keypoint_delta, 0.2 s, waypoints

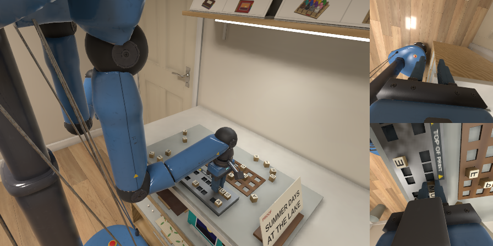R 152 612 575, 0 100 0, 76 0 65, 19. L -442 582 1038, 0 100 0, 75 0 66, 34. Base. Camera 1502, 2 51 86, 100 -4 0

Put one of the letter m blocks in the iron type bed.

R501500500487500490509501510 L500500500 B500500500
